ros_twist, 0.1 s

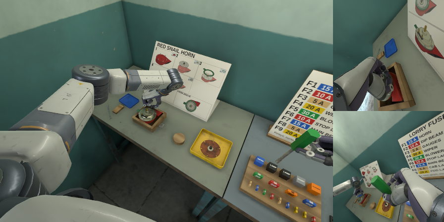R 474 -220 261, 8 95 -31, 100 -8 0, 11, tips 15 28 124, 15 64 125, 7 45 63, -10 43 56, -22 42 51. L 597 331 53, -21 0 -98, -1 -100 0, 0, tips 17 -36 107, 19 -54 108, 7 -44 68, -10 -42 60, -22 -40 55. Base. Head 24 48. Camera 122 32 646, 61 27 -74, 41 -91 0

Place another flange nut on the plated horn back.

right_twist: {linear: {x: 0.000, y: 0.000, z: 0.000}, angular: {x: 0.00, y: 0.00, z: 0.00}}
right_gripper: {position: 0.000}
right_thumb: {thumb_x: 0.000, thumb_y: 0.000, thumb_z: 0.000}
right_index: {index_x: 0.000, index_y: 0.000, index_z: 0.000}
right_middle: {middle_x: 0.000, middle_y: 0.000, middle_z: 0.000}
right_ring: {ring_x: 0.000, ring_y: 0.000, ring_z: 0.000}
right_little: {little_x: 0.000, little_y: 0.000, little_z: 0.000}
left_twist: {linear: {x: 0.000, y: 0.001, z: -0.016}, angular: {x: 0.00, y: 0.00, z: 0.00}}
left_gripper: {position: 0.000}
left_thumb: {thumb_x: 0.000, thumb_y: 0.000, thumb_z: 0.000}
left_index: {index_x: 0.000, index_y: 0.000, index_z: 0.000}
left_middle: {middle_x: 0.000, middle_y: 0.000, middle_z: 0.000}
left_ring: {ring_x: 0.000, ring_y: 0.000, ring_z: 0.000}
left_little: {little_x: 0.000, little_y: 0.000, little_z: 0.000}
cmd_vel: {linear: {x: 0.000, y: 0.000}, angular: {z: 0.00}}
head: {pan: 0.00, tilt: 0.00}
